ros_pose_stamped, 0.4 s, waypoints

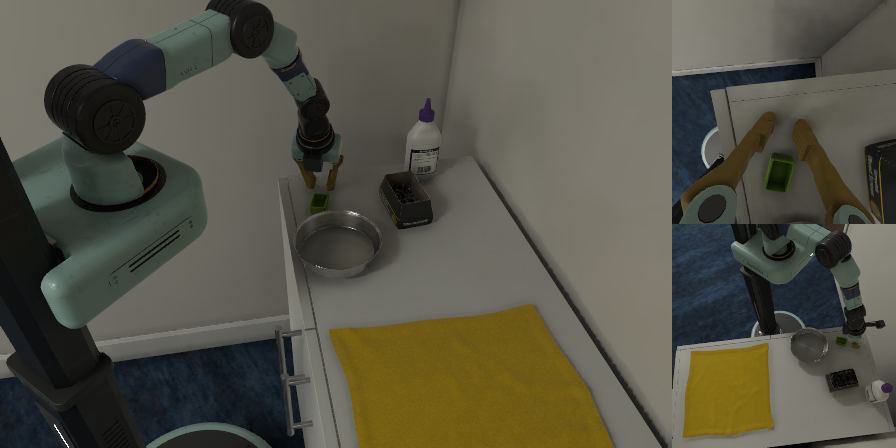R 463 -20 20, 27 13 -95, 41 -91 -1, 22. Camera -254 -553 679, 62 43 -65, 57 -82 0
pose: {position: {x: 0.4627, y: -0.0201, z: 0.0204}, orientation: {x: -0.967, y: -0.208, z: -0.146, w: 0.034}}
gripper: {position: 0.0222}

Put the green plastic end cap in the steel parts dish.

pose: {position: {x: 0.4420, y: -0.0321, z: 0.0452}, orientation: {x: -0.967, y: -0.208, z: -0.146, w: 0.034}}
gripper: {position: 0.0522}
